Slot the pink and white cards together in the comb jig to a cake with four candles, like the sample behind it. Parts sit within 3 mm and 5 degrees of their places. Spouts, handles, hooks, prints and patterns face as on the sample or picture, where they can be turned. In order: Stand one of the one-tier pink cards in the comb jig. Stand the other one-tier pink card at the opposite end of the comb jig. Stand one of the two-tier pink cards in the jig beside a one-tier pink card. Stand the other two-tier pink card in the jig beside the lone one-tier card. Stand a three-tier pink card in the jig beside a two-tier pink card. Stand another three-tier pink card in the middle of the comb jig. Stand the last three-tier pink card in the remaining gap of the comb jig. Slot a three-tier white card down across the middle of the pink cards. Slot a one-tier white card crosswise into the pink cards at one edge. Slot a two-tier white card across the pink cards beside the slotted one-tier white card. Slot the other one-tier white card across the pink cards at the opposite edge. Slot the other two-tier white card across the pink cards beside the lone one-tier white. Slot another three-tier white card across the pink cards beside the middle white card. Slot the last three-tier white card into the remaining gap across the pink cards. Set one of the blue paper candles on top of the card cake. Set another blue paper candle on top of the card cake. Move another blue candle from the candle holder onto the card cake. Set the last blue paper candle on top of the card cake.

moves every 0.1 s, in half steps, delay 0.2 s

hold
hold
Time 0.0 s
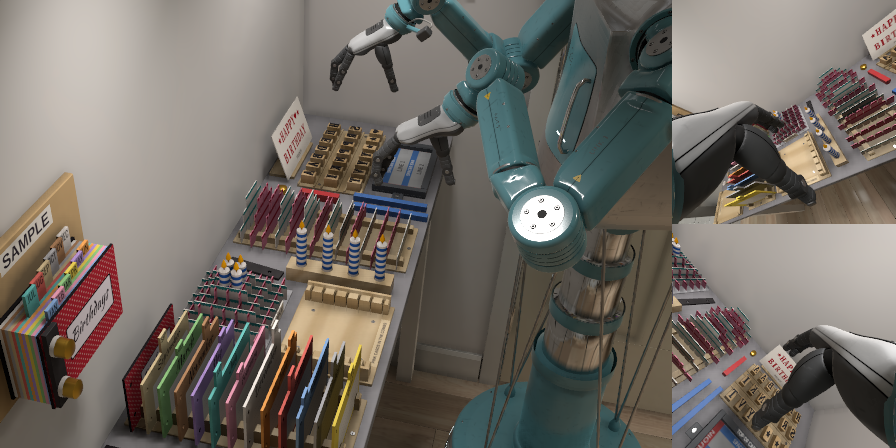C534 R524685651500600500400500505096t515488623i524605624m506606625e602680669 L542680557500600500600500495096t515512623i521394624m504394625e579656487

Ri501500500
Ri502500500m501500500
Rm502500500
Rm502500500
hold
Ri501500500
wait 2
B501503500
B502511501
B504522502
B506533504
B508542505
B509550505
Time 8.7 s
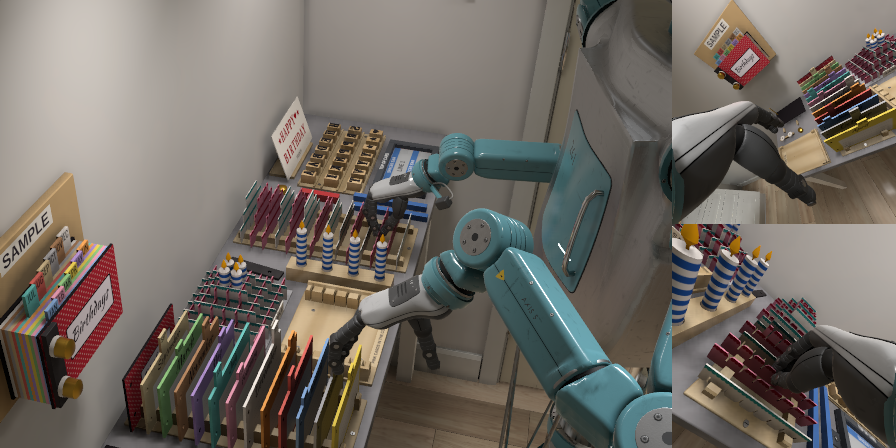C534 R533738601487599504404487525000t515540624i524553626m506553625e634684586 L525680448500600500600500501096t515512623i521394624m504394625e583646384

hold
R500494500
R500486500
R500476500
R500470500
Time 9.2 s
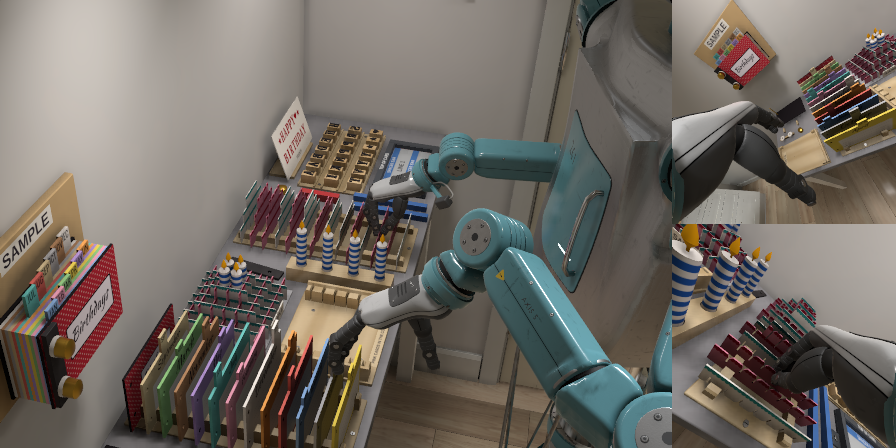C534 R533737601487599503404487525000t515540624i524552626m507553625e634684586 L525680448500600500600500501096t515512623i521394624m504394625e583646384

R500474500
R500482500
hold
hold
hold
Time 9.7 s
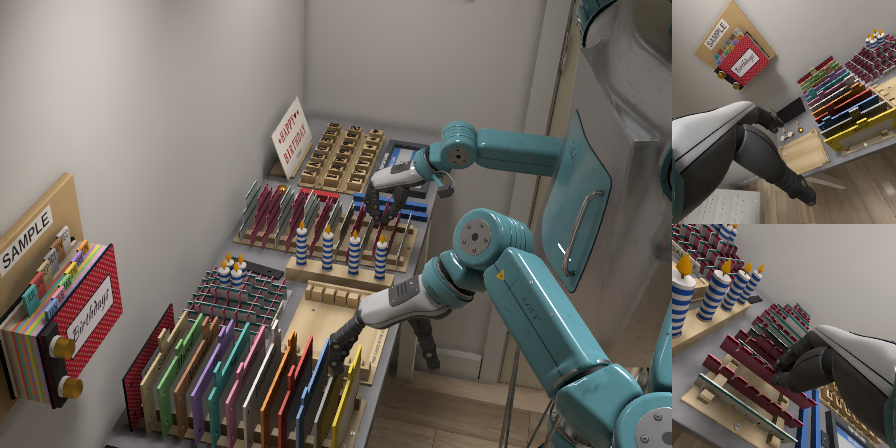C534 R533732601487599503404487525000t515540624i524552626m507553625e635684587 L525680448500600500600500501096t515512623i521394624m504394625e583646384

R499490502
R500476500
R498458499500502500500
R498442496
R494422491499502502500
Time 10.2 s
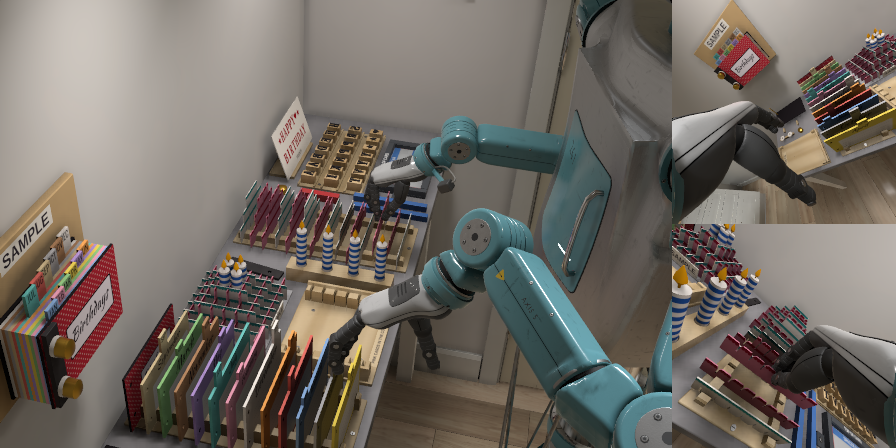C534 R533728601487599503404487525000t515540624i524552626m507553625e635684587 L525680448500600500600500501096t515512623i521394624m504394625e583646384

R488408482
R476410461
R463424439
R452454419501502498500
R446480407e424516475
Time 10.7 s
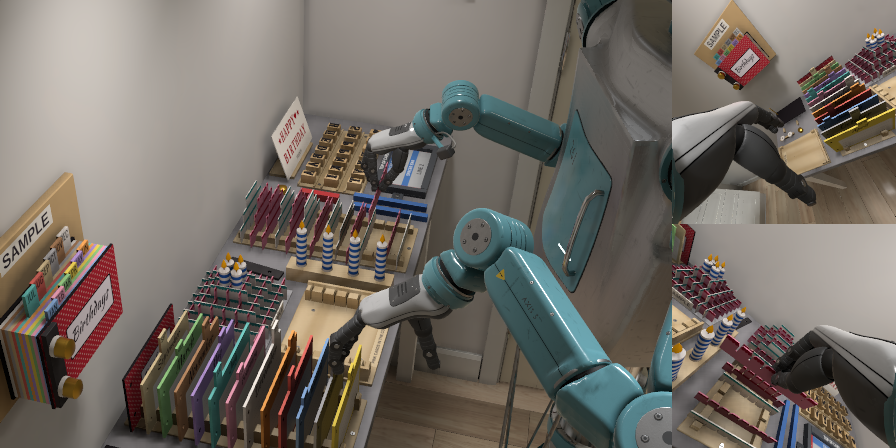C534 R529707595486599503405486526000t515540624i524552626m507553625e630685589 L525680448500600500600500501096t515512623i521394624m504394625e583646384

R442496402e427510478
R442500402502498501500i499495498m499495497e425504481
R442500399502498501500e421500480
R442500399e414492490
R442500399501500498500e406484494
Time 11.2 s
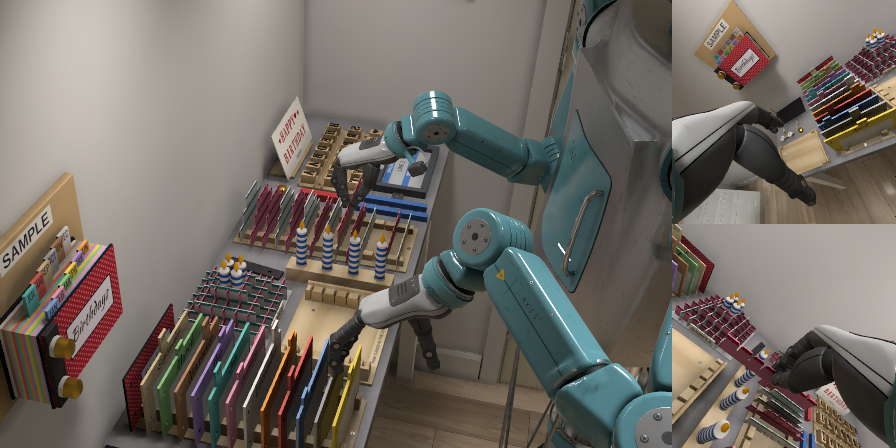C534 R515703570487599505405486527000t515540624i524552626m506553625e610688582 L525680448500600500600500501096t515512623i521394624m504394625e583646384

R442502402e404478493
R444516406e412474489
R451536414500500500500e425472488
R465562436e451480492
R477582459e472486502
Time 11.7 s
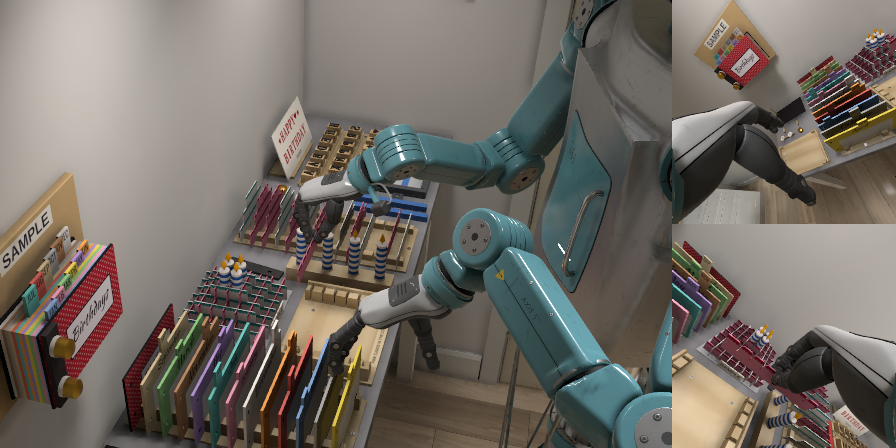C534 R501704547488599506405486527000t515540624i524552626m506553625e586684579 L525680448500600500600500501096t515512623i521394624m504394625e583646384

R491582481e492496504
R497568493e506502499
R501548498
R501530498
R502516501
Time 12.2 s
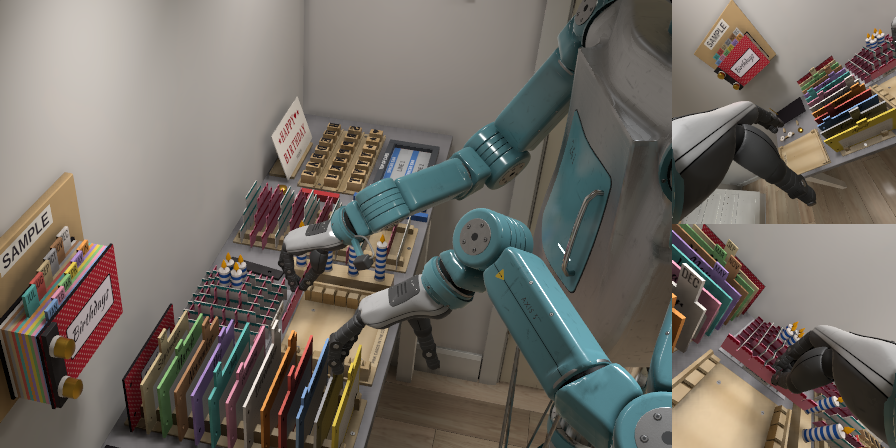C534 R495723537488599507405486527000t515540624i524552626m506553625e579681577 L525680448500600500600500501096t515512623i521394624m504394625e583646384

hold
hold
hold
R500508500500496500500
R501516498
R503520500500496500500
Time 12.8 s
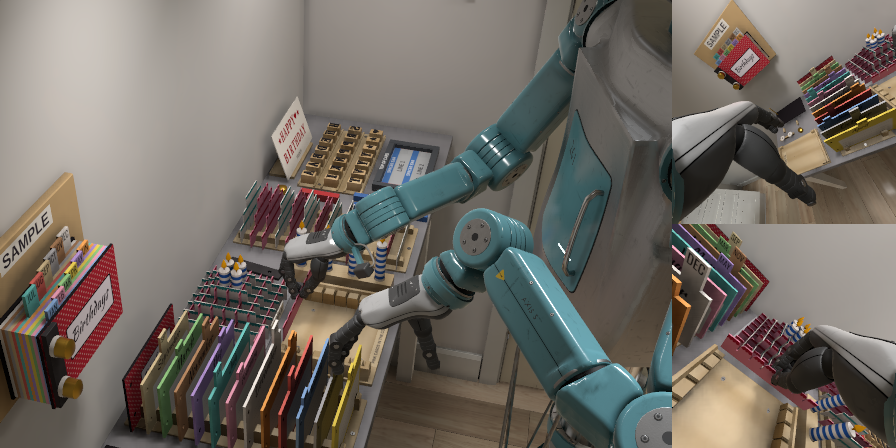C534 R495726537488599506405486527000t515540624i524552626m506553625e580681577 L525680448500600500600500501096t515512623i521394624m504394625e583646384

R501518498
R500516500
R500514500
R500510500
hold
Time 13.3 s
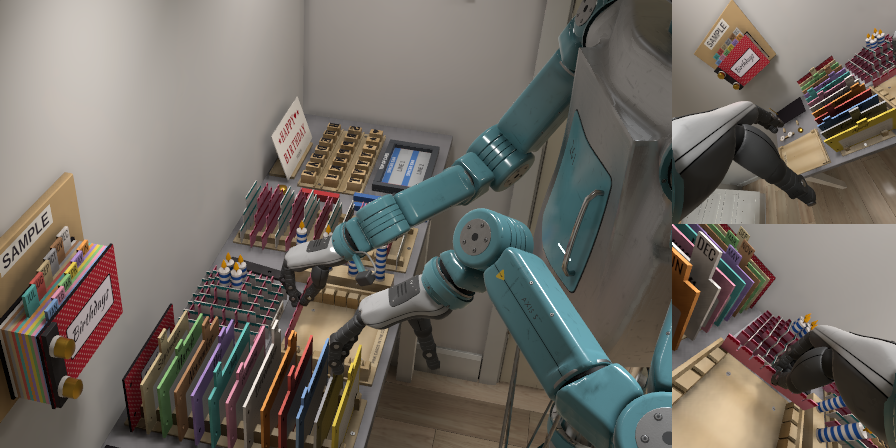C534 R496731537488599506404486524000t515540624i524552626m506553625e580682577 L525680448500600500600500501096t515512623i521394624m504394625e583646384

hold
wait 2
R498504499
R498506499498500499500
R500508497
R500508500
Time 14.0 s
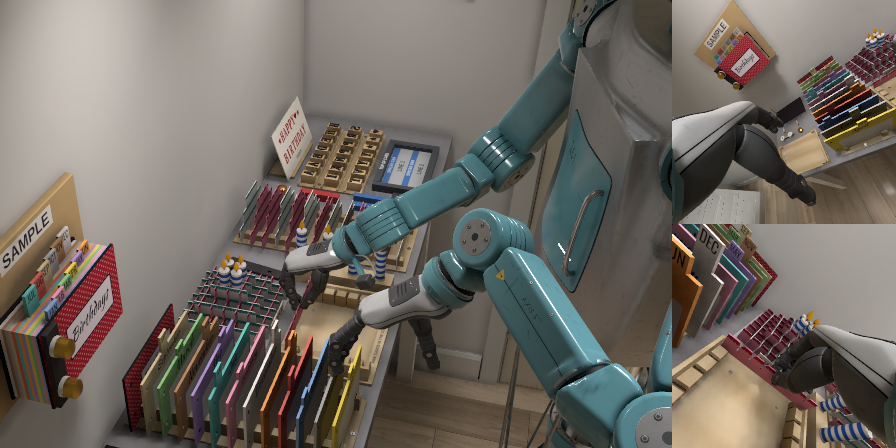C534 R496732537488599506404486524000t515540624i524552626m506553625e581682577 L525680448500600500600500501096t515512623i521394624m504394625e583646384

R500510500
R500510500497500500500
R502512501
R502510501497500500500
R502510501497500500500
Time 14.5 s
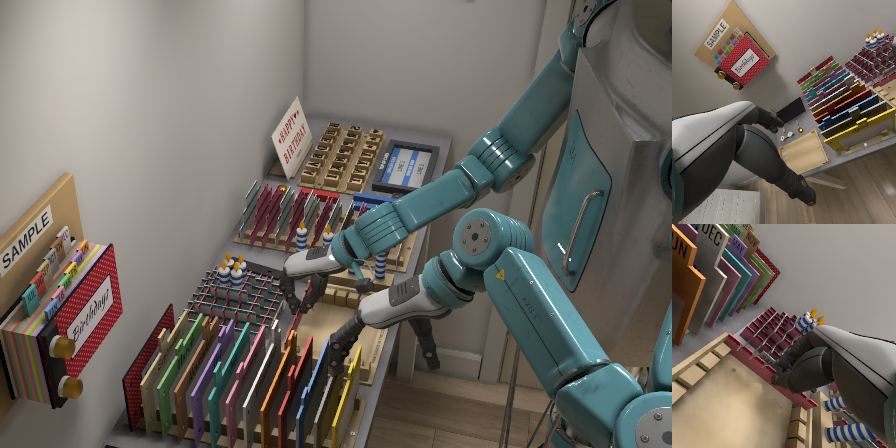C534 R495734537488599505404487524000t515540624i524552626m506553625e581682576 L525680448500600500600500501096t515512623i521394624m504394625e583646384

R500510503496500502500
R500510503
R499506502t501511496i499495498m500496498
hold
R500500500
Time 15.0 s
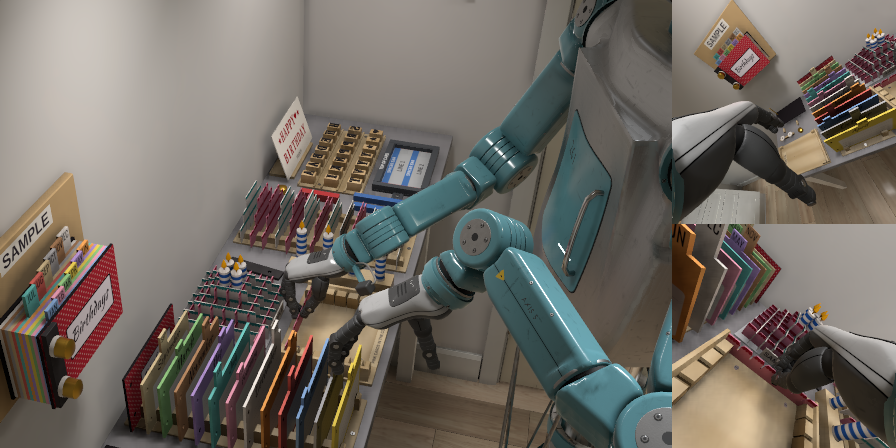C534 R496737537487599502404487525000t515540624i524552626m506553625e582683577 L525680448500600500600500501096t515512623i521394624m504394625e583646384

hold
hold
Rt501508498i499496499m500497499
Rt500503499i500499499m500499499
Rt500499500i500501500m500501500
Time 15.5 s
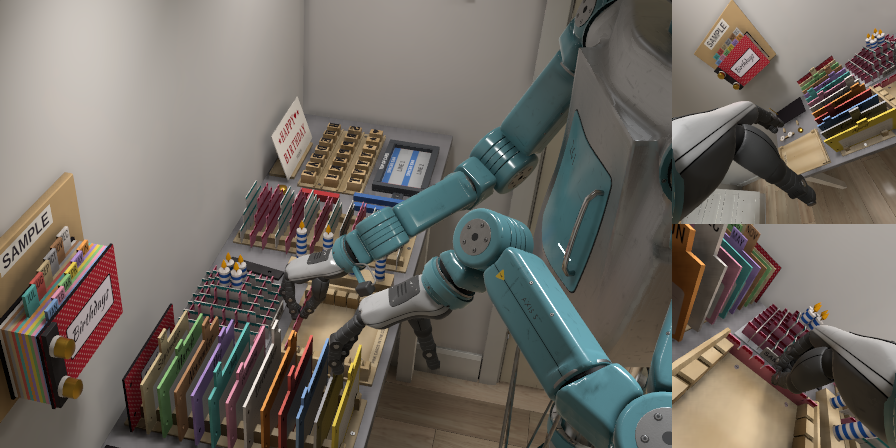C534 R496738537487599502404487525000t515541624i525552626m506553625e582683577 L525680448500600500600500501096t515512623i521394624m504394625e583646384

Rt500499500m500501500
Rt500498500i500502500m500502500
Rt500498500i500502500m500502500
Rt500496500i500504500m500504500
Rt500498500i499505500m500502500
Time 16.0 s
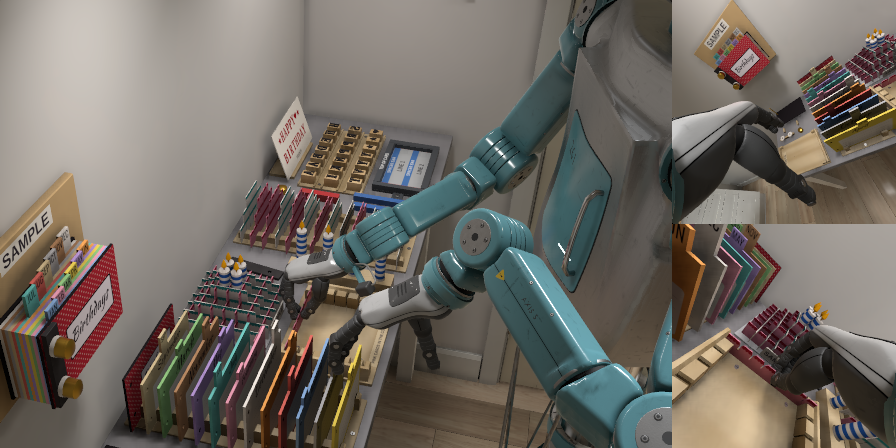C534 R496738537487599502404487525002t515538625i525554626m507555625e582683577 L525680448500600500600500501096t515512623i521394624m504394625e583646384

Ri499503500m500502500
hold
hold
Ri500499499
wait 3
R500492500
R500480500
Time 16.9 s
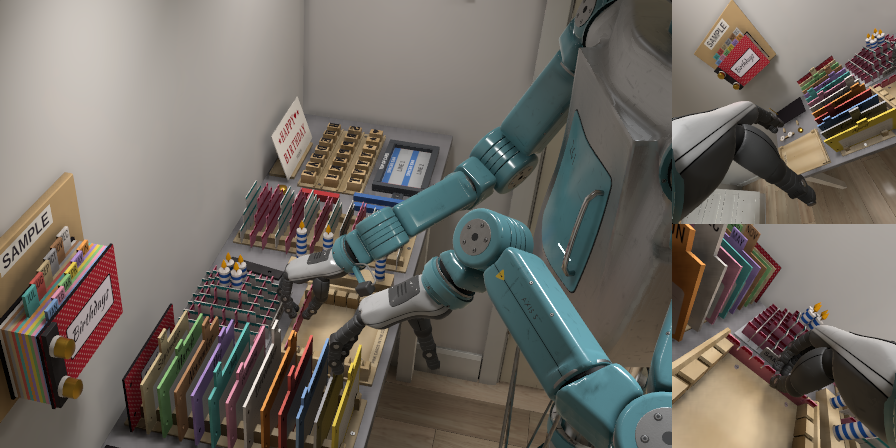C534 R496738537487599502404487525007t515536625i524558625m507558625e582683577 L525680448500600500600500501096t515512623i521394624m504394625e583646384

R500464500
R500448500e492494514
R500428503e489492519
R504416508e489492522
R515412523
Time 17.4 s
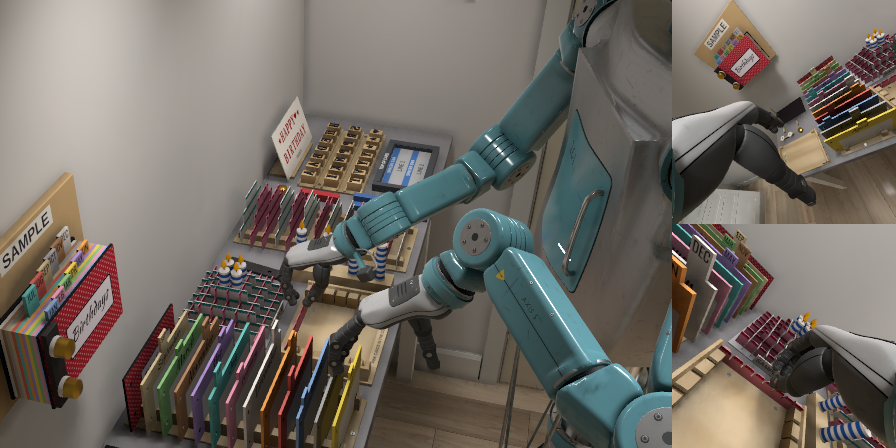C534 R496729537487599502404487525007t515536625i524558625m507558625e582682579 L525680448500600500600500501096t515512623i521394624m504394625e583646384

R527416541
R542440562
R553468577
R559488586
R562498589e563478587
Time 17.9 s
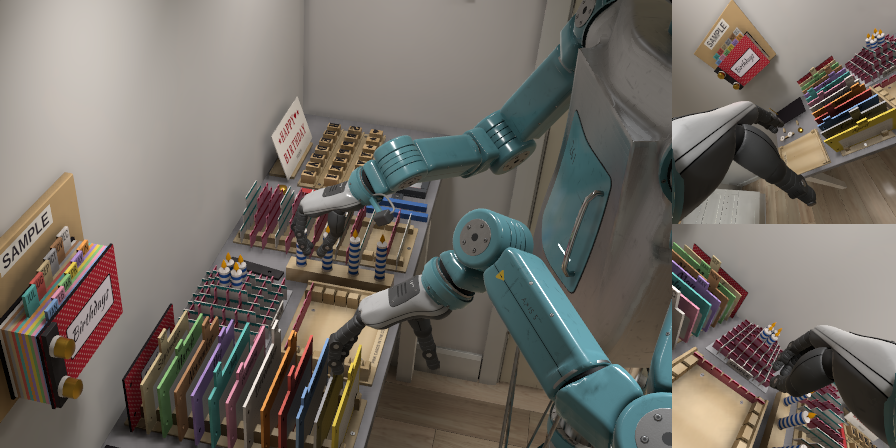C534 R503709548486599502404486525007t515536625i524558625m507558625e583680589 L525680448500600500600500501096t515512623i521394624m504394625e583646384

R562500589
R559502589
R559502589503502500500
R561504587
R561510587
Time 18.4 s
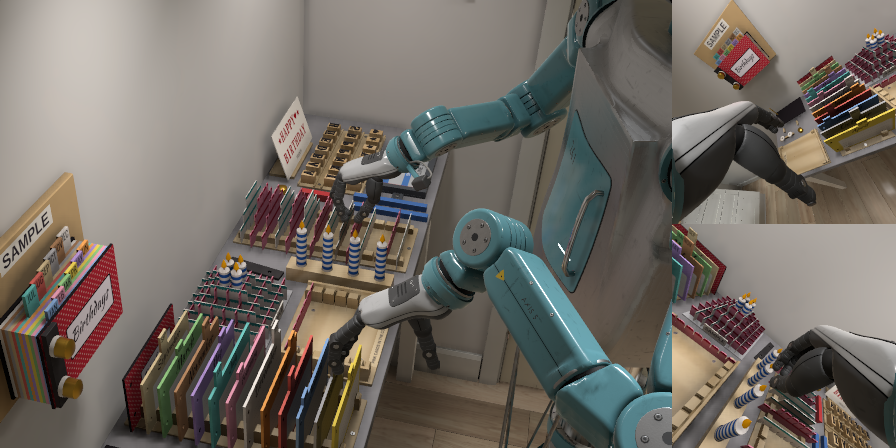C534 R517708569487599502404487525007t515536625i524558625m507558625e601674611 L525680448500600500600500501096t515512623i521394624m504394625e583646384

R559520586e565414571
R556536579
R549552572
R538570554
R524578535
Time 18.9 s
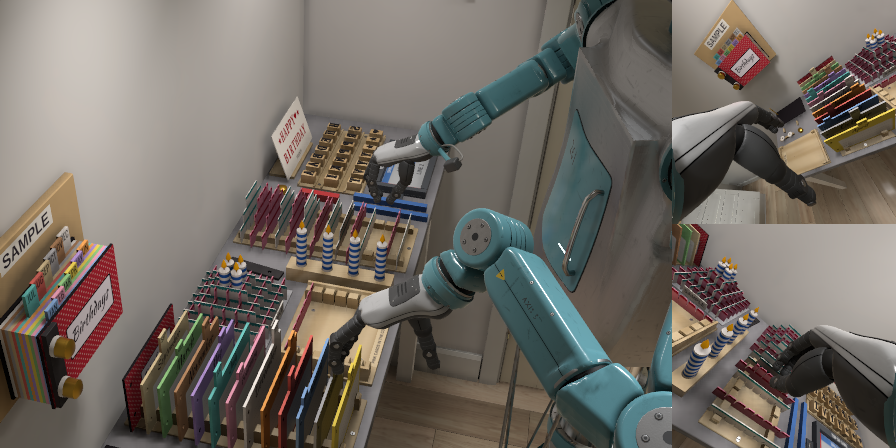C534 R534714593487599503404486525007t515536625i524558625m507558625e619655630 L525680448500600500600500501096t515512623i521394624m504394625e583646384

R513572516
R505558506
R500540500
R498526499
R498512499
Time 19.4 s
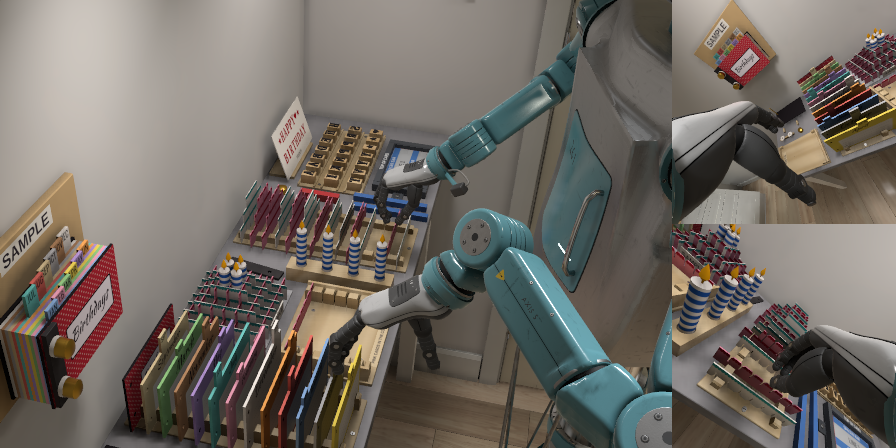C534 R539730600487599503404487525007t515536625i524558625m507558625e626657627 L525680448500600500600500501096t515512623i521394624m504394625e583646384

R500504500
hold
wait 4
R500500503
hold
R500500500
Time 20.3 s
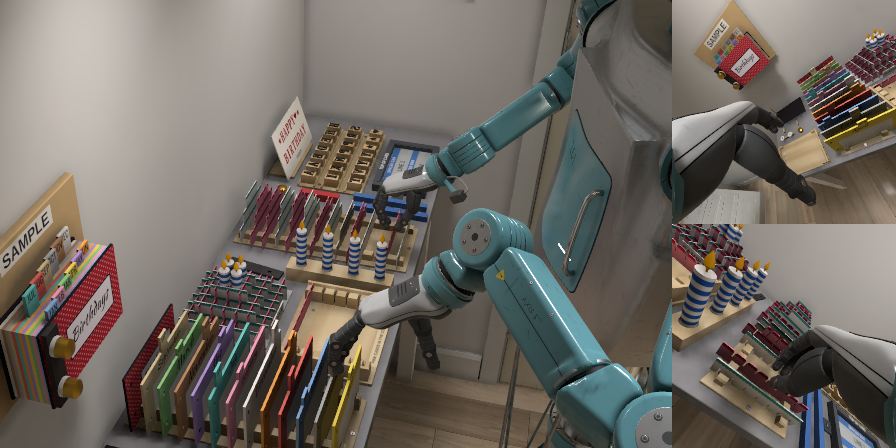C534 R539734600487599503404486525007t515536625i524558625m507558625e627659626 L525680448500600500600500501096t515512623i521394624m504394625e583646384

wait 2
R500506500500498500500
R501512498
R501516498
R501516498
R500516500
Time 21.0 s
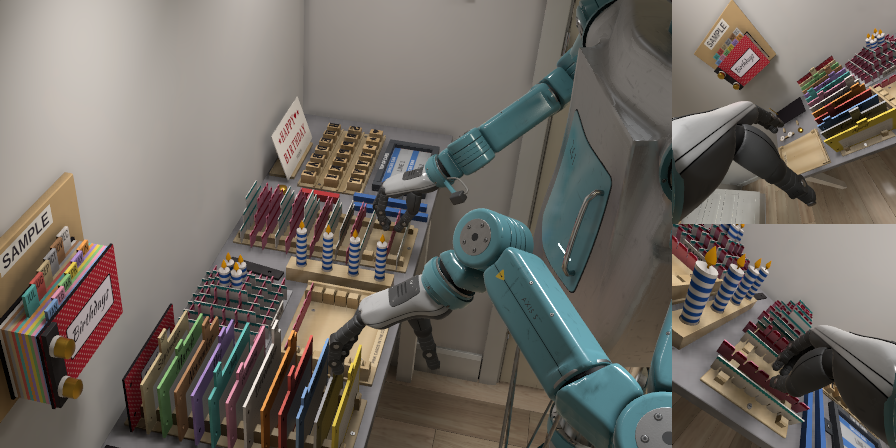C534 R539735600487599503404486524007t515536625i524558625m507558625e627660625 L525680448500600500600500501096t515512623i521394624m504394625e583646384

R500514500
R500508500
hold
hold
Rt500504500i500498500m500497500
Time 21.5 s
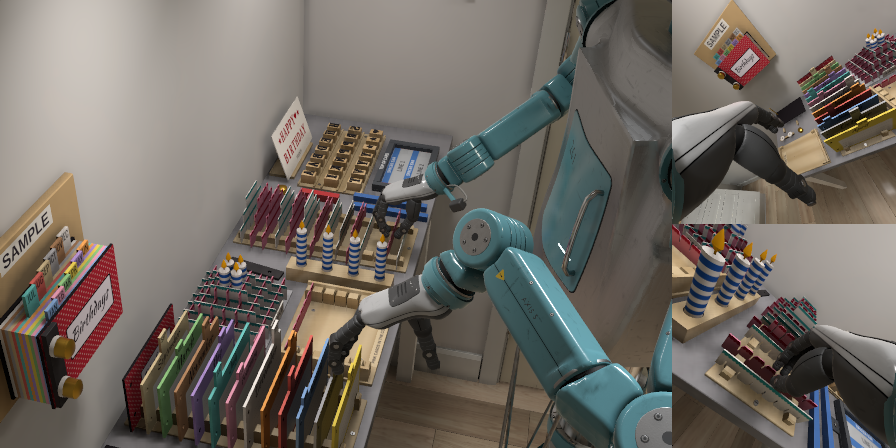C534 R539738599487599503404487524007t515536625i524558625m507558625e627662623 L525680448500600500600500501096t515512623i521394624m504394625e583646384

Rt500506500i500496500m500495500
Rt500506500m500495500
Rt500505499i500496500m500495500
Rt500501499i500496500m499500500
Rt500505498i499499499m499498498
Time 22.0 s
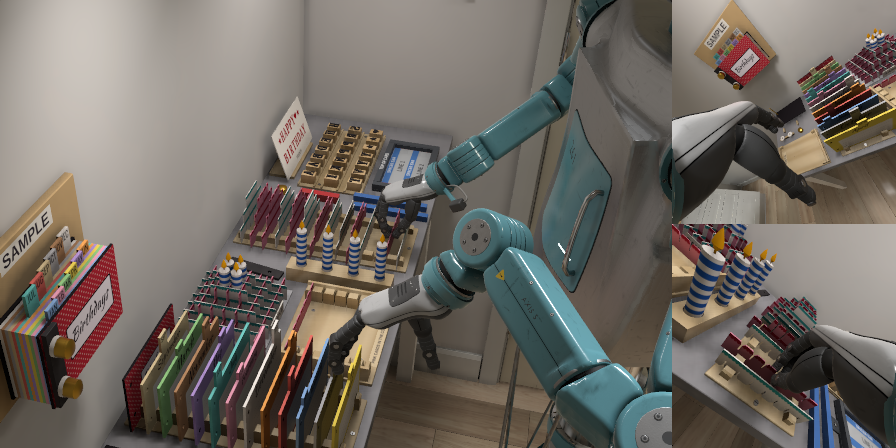C534 R539738600487599503404486524000t515540625i524555625m507555626e627662623 L525680448500600500600500501096t515512623i521394624m504394625e583646384

Rt501510497i499498499m499497498
Rt501512496i499498498m500495498
Ri499497498
Ri499496499
Ri499496499
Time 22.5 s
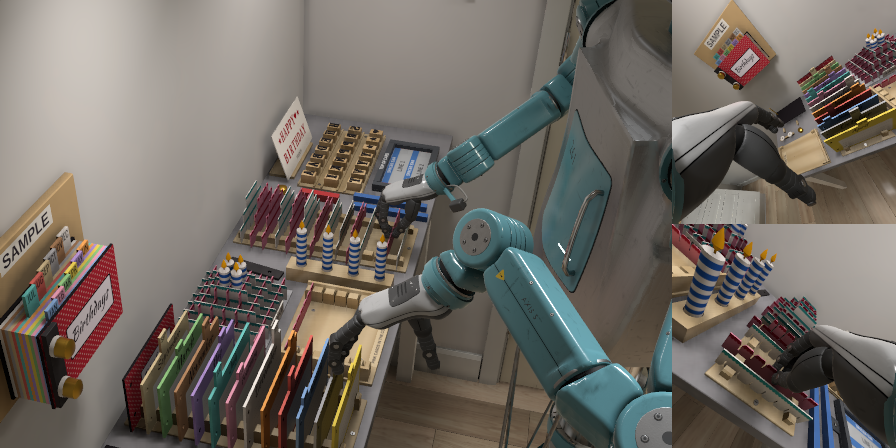C534 R539738600487599503404487524000t515541624i524554625m506554625e627662623 L525680448500600500600500501096t515512623i521394624m504394625e583646384

Rt501509497
hold
hold
R500494500e494494508
R500486500
R500476500
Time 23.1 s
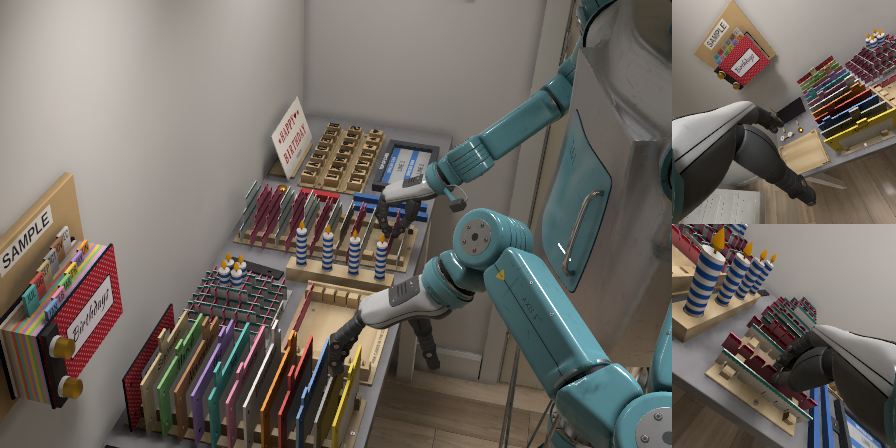C534 R539738600487599503404487524000t515542624i523554625m507554625e627662623 L525680448500600500600500501096t515512623i521394624m504394625e583646384

R500470500
R500474500501500498500
R500484500
R500492500
hold
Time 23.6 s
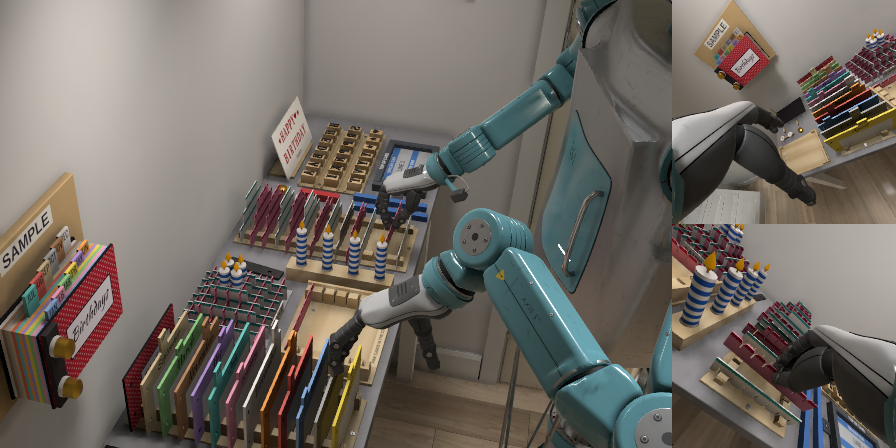C534 R539733600487599503404486524000t515542624i523554625m507554625e626658627 L525680448500600500600500501096t515512623i521394624m504394625e583646384

hold
hold
R498492499
R500480500
R500464500
R500448500502498501500
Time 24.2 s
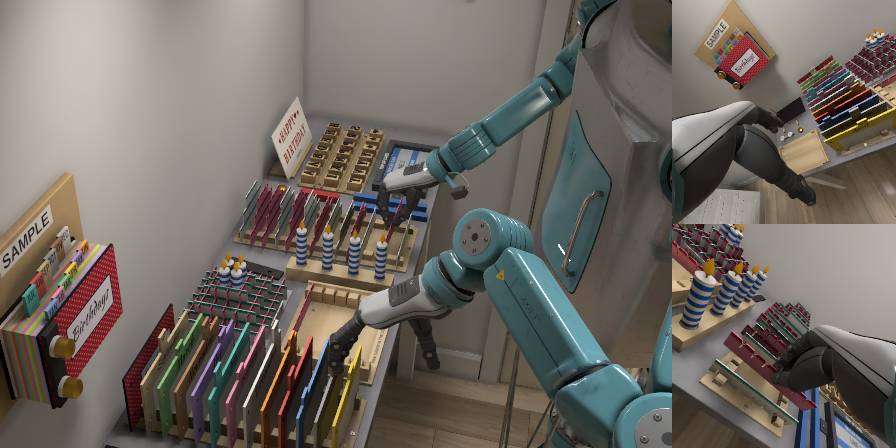C534 R539731599487599503404487524000t515542624i523554625m507554625e626657627 L525680448500600500600500501096t515512623i521394624m504394625e583646384

R500430497502496501500
R496416495500496500500e479436537
R490410483e467440533
R483414468e466468517
R475444443503500500500e476552478
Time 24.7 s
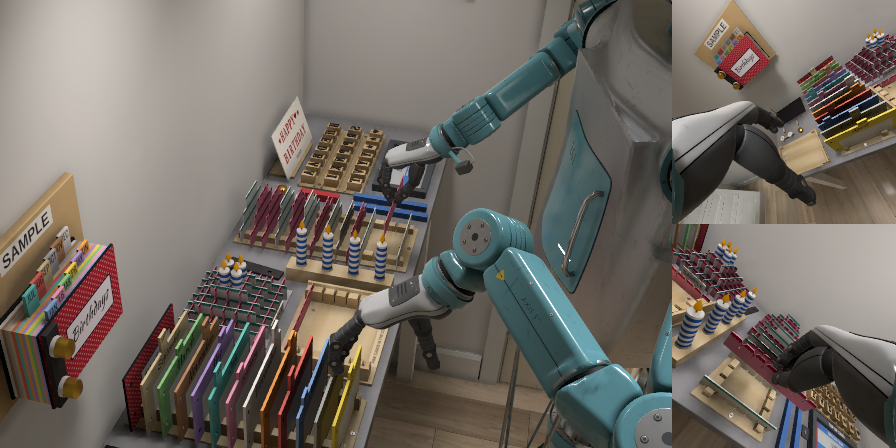C534 R539718599487599504404486522000t515542624i523554625m507554625e624646634 L525680448500600500600500501096t515512623i521394624m504394625e583646384

R472478416e473612444
R475496397
R481498393
R486500392503498500500
R491500393
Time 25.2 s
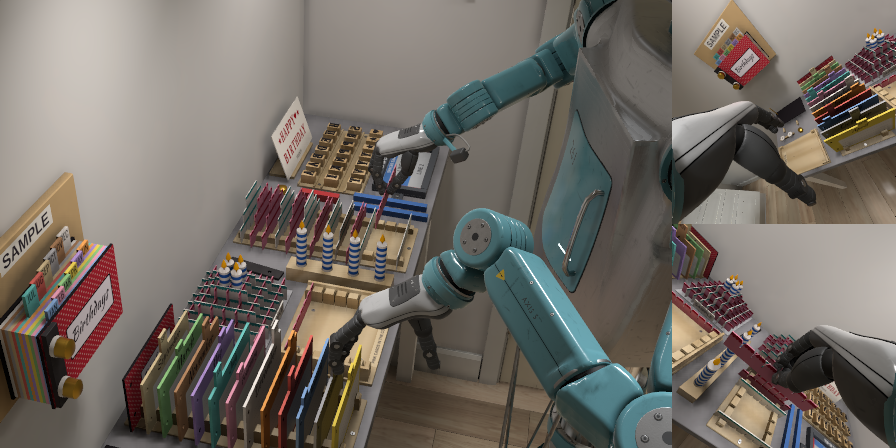C534 R533703582487599505403486522000t515542624i523554625m507554625e615660627 L525680448500600500600500501096t515512623i521394624m504394625e583646384

R491500393
R489500394
R489502394e451542404
R491506395501500498500e456532407
R492526404e470522415
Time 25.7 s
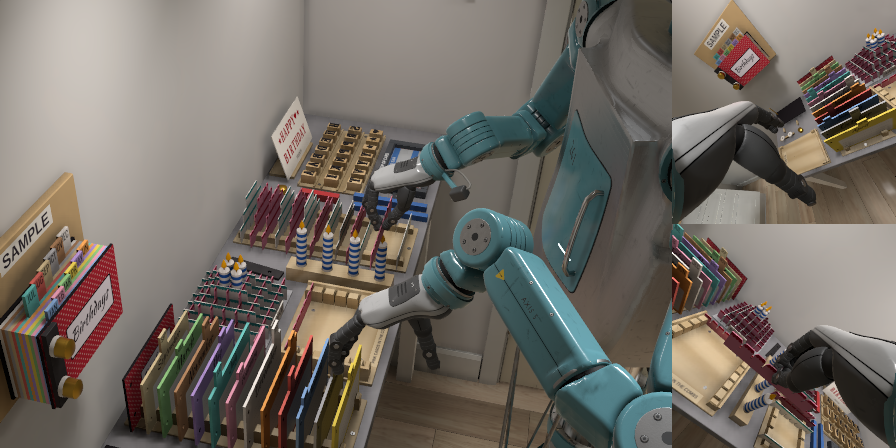C534 R530703554487599506403486521000t515542624i523554625m507554625e603681601 L525680448500600500600500501096t515512623i521394624m504394625e583646384

R493548417502500501500e487516432
R496568443t500509497m499495497
R496578468
R499572487
R500560497
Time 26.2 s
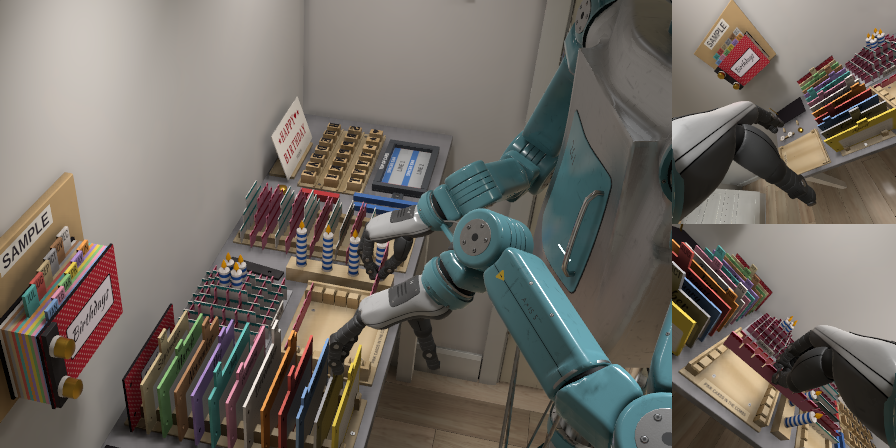C534 R528712531487599508403486521000t515542624i523554625m506553625e597687582 L525680448500600500600500501096t515512623i521394624m504394625e583646384

R500542500
R502526501
hold
hold
R499500502
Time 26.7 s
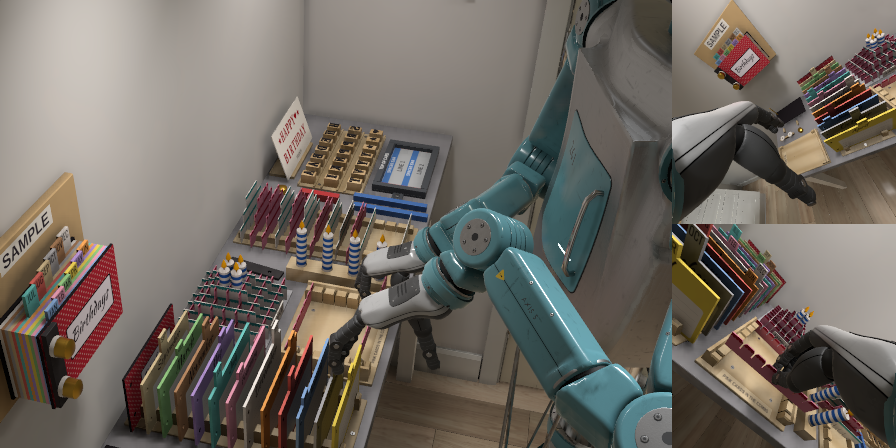C534 R528726529487599508403486521000t515541624i523554625m506553625e600688581 L525680448500600500600500501096t515512623i521394624m504394625e583646384

hold
hold
R500504500500498497500
R500506500496498495500
R500508500493496495500
R500510500493496495500
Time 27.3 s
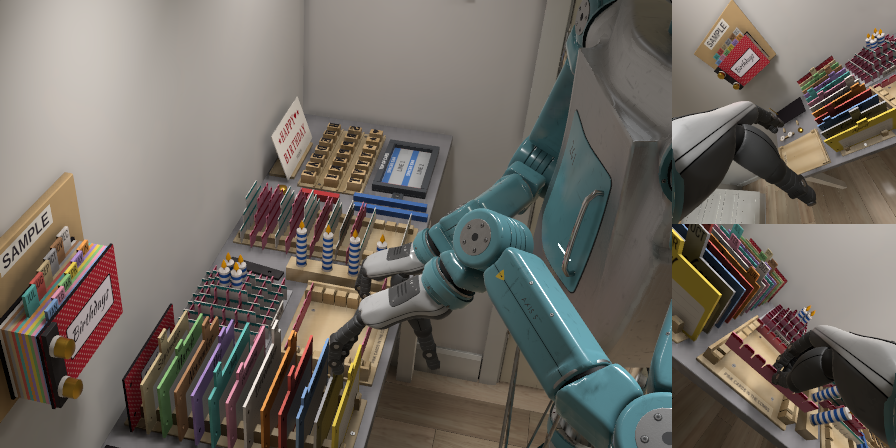C534 R528727529488599507403487520000t515541624i523554625m506553625e600687581 L525680448500600500600500501096t515512623i521394624m504394625e583646384

R500514500
R500518500
R501518498e497498505
R501514498e497498505
hold
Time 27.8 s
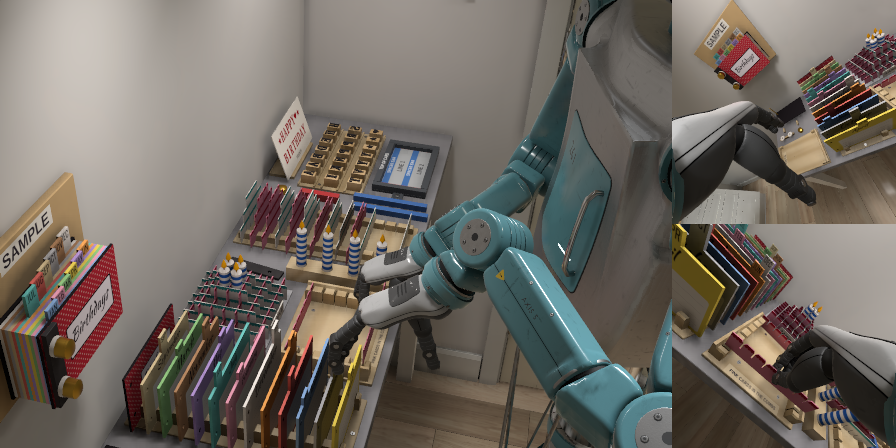C534 R528730529491600503402490519000t515541624i523554625m506553625e600687582 L525680448500600500600500501096t515512623i521394624m504394625e583646384

Rt499509497i499495498m500496498
R500500500
hold
hold
hold
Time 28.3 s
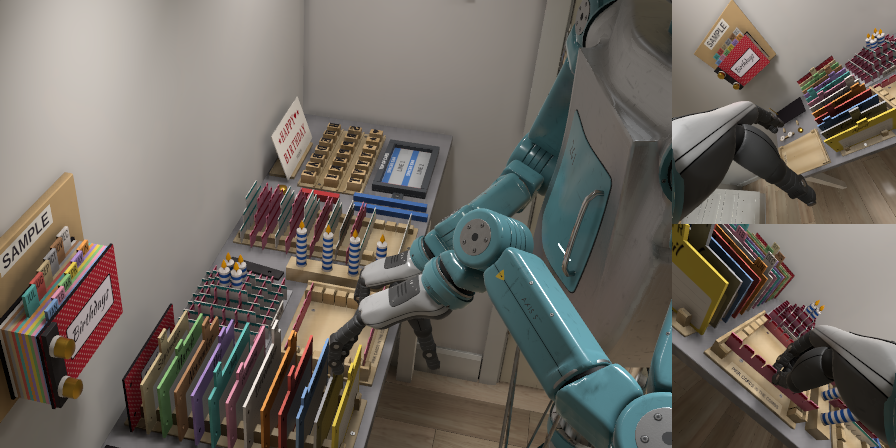C534 R528732529491600503402490519000t515541624i523554625m506553625e600687583 L525680448500600500600500501096t515512623i521394624m504394625e583646384

R498500499500500497500
R498502499498500496500
R498502499498500496500
R500504497
R500506497
R498508499
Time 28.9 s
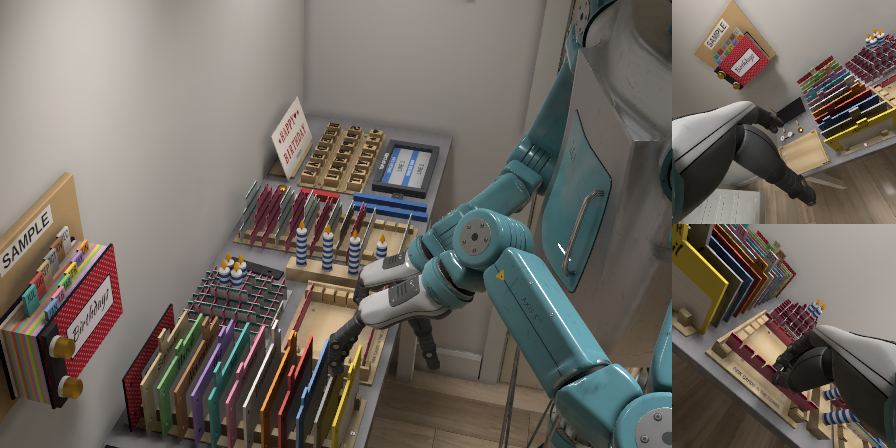C534 R528733529493600502402493519000t515541624i523554625m506553625e599687582 L525680448500600500600500501096t515512623i521394624m504394625e583646384

R500510500
R501512498498500499500
R501512498497500500500
R500510500497500500500
R502512501497500500500
